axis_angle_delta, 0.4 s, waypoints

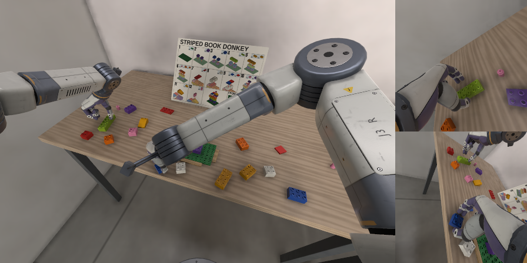R 432 115 778, 0 0 -100, 83 56 0, 39, tips 15 20 124, 24 73 125, 7 73 125, -10 40 66, -21 39 60. L 676 393 794, 0 0 -100, -13 -99 0, 48, tips 15 -15 124, 23 -78 125, 6 -78 125, -10 -40 66, -22 -39 60. Base. Head -2 46. Camera 131 -3 1242, 70 -2 -71, -3 -100 0

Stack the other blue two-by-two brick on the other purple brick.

right position: 0.0 0.0 -1.0; gripper: 2.7; thumb: 0.0 0.5 0.0; index: 0.0 -0.8 0.0; middle: 0.0 -0.8 0.0; ring: 0.0 0.0 -0.1; little: 0.0 0.0 0.0
left position: 0.0 0.0 0.0; gripper: 4.8; thumb: 0.0 0.0 0.0; index: 0.0 0.0 0.0; ring: 0.0 0.0 0.0; little: 0.0 -0.1 -0.1
base: 0.0 0.0 0.0
